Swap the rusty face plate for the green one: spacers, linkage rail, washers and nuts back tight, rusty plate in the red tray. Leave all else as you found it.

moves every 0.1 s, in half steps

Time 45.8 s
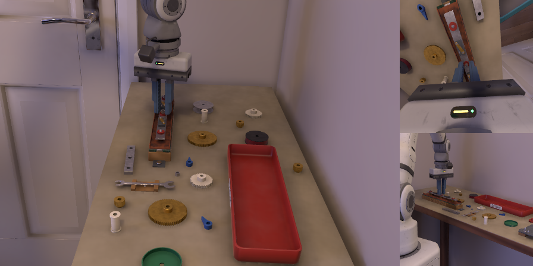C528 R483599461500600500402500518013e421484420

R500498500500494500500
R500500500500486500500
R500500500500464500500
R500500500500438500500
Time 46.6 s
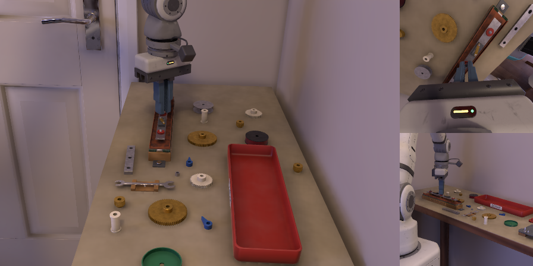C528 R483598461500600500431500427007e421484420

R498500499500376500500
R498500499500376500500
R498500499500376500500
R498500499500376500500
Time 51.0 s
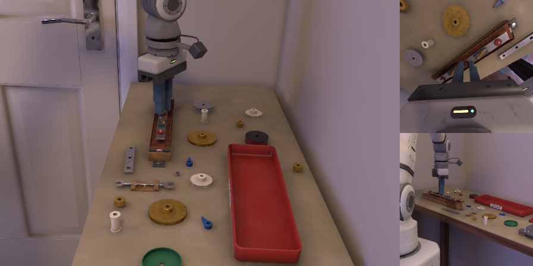C528 R483598461500600500441500419013e421484420

R500500500500624500500
R500500500500624500500
R500500500500624500500
R500498500500616500500
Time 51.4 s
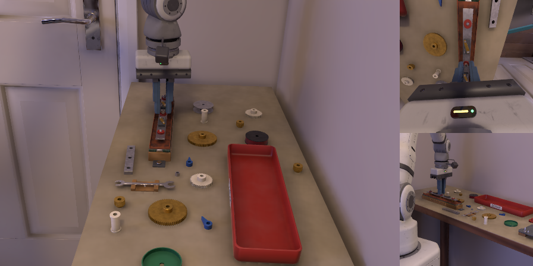C528 R483598461500600500400500495013e421484420

R500498500500574500500
R500500500500528500500
hold
R500500500500500500500
R500500500500500500487
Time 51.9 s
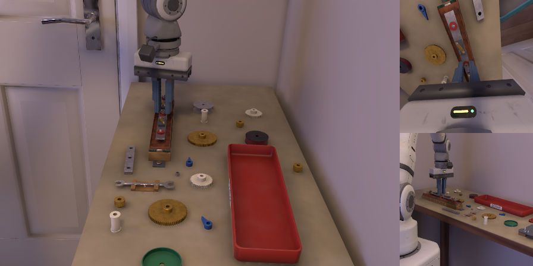C528 R483598461500600500402500518013e421484420

R500500500500494500500
R500500500500484500500
R500500500500462500500
R500500500500438500500
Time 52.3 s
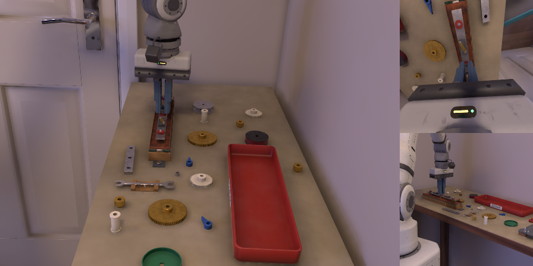C528 R483598461500600500400500498007e421484420

R500498500500410500500
R500498500500390500500
R500498500500378500500
R500498500500376500500
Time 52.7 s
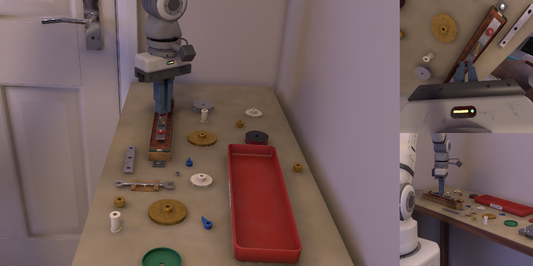C528 R483598461500600500423500436007e421484420

R498498499500376500500
R498498499500376500500
R498498499500376500500
R498498499500376500500
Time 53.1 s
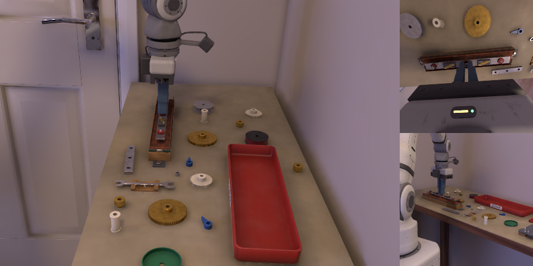C528 R483598461500600500514500401007e421484420

R498498499500376500500
R498498499500376500500
R498498499500376500500
R498498499500376500500
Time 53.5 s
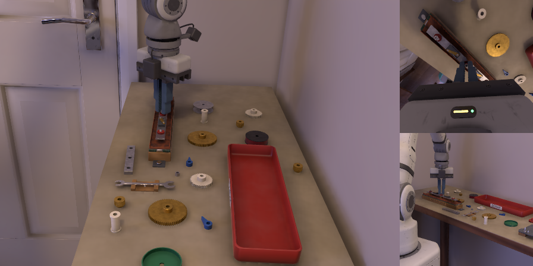C528 R483598461500600500586500449007e421484420

R498498499500378500500
R498500499500376500500
R498498499500376500500
R498498499500376500500
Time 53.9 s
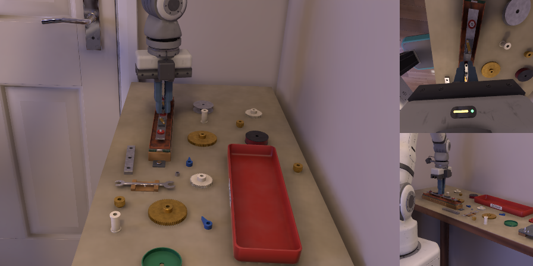C528 R483598461500600500594500535007e421484420

R498498499500376500500
R500500500500376500500
R500500500500376500500
R500498500501376498500
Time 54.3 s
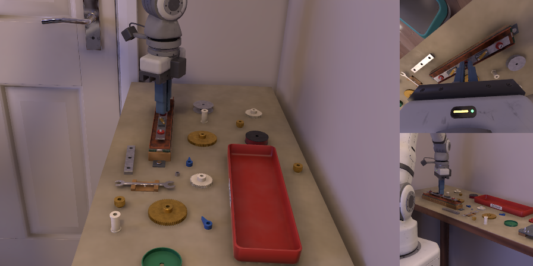C528 R483598461500600500531500595007e421484421

R500498500501376498500
R500498500500386500500
R500498500500426500500
hold
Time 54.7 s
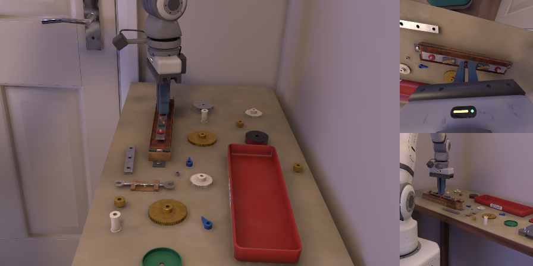C528 R483598461500600500467500594007e421484421

hold
R500500500500500500500
R500500500500500500510
R500500500500506500506
R500500500500516500500
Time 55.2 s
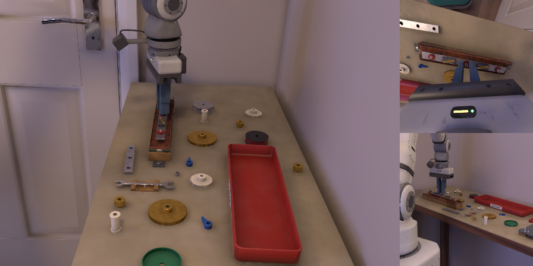C528 R483598461500600500469500595013e421484421

R500498500500538500500
R498498499500562500500
R498500499500590500500
R500500500500610500500
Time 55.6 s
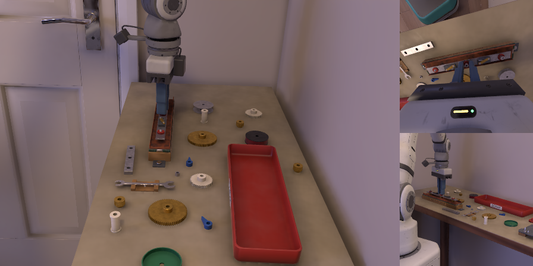C528 R483598461500600500520500598013e421484420

R500500500500622500500
R500500500500624500500
R500500500500624500500
R500500500500624500500
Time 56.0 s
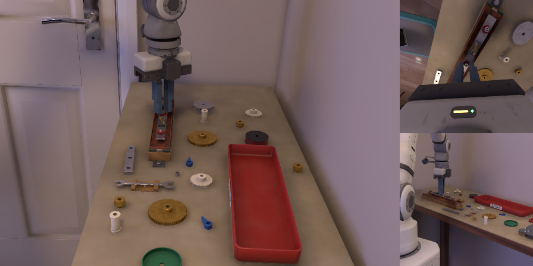C528 R483598461500600500583500556013e421484420

R500500500500624500500
R500498500500624500500
R500498500500624500500
R500500500500624500500
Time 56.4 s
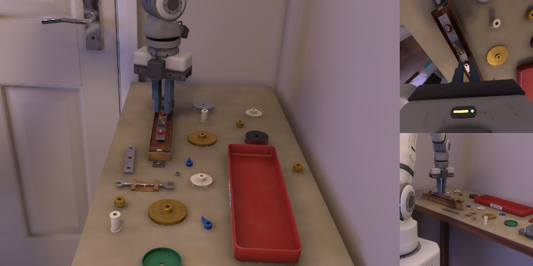C528 R483598461500600500591500459013e421484420

R500500500502624501500
R500500500502622501500
R500498500499624502500
R498500499499624502500
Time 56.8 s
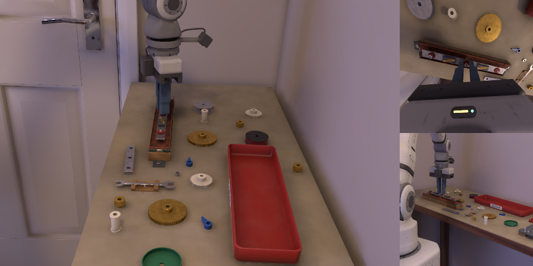C528 R483598461500600500525500403013e421484420

R500500500500624500500
R498500499500624500500
R500498500500624500500
R500500500500624500500
